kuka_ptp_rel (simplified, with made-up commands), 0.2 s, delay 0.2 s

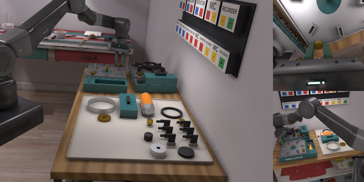R joints 4 71 31 0 78 167, 788 -120 82, 0 0 -100, -15 99 0, 24. Torso joints 439. Base. Camera -517 -817 532, 85 37 -39, 43 -90 10

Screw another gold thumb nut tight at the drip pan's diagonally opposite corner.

GRIP(39.1)
